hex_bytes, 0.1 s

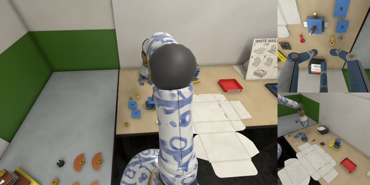R 46 522 575, -2 98 21, -90 -10 42, 38, tips 0 -27 146, 24 14 146, -23 13 146. Base. Head -15 47. Camera 691, 0 73 68, 100 0 0

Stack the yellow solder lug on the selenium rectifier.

7ED8AB8E784185D814C398007D381083982A81C7C882781C800800800800800
